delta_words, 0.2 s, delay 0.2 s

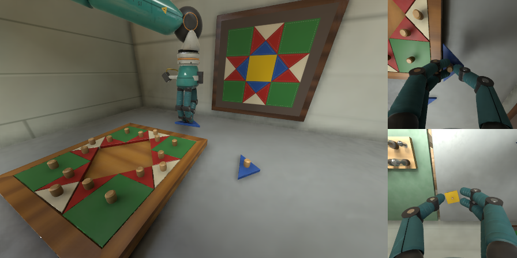R 550 -95 -59, 0 100 -1, -92 1 40, 29, tips 0 -23 146, 12 23 147, -12 22 147. L -15 134 396, 0 100 1, 39 -1 92, 4, tips 0 10 146, 12 -12 147, -12 -11 147. Base. Camera 208, 0 41 91, 100 0 0

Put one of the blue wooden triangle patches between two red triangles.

R right 0 open 1t500500500i500500500m500500500 L left 77 up 10 near 48 cw 1 close 4t500497499i500502499m500502499 B500500500
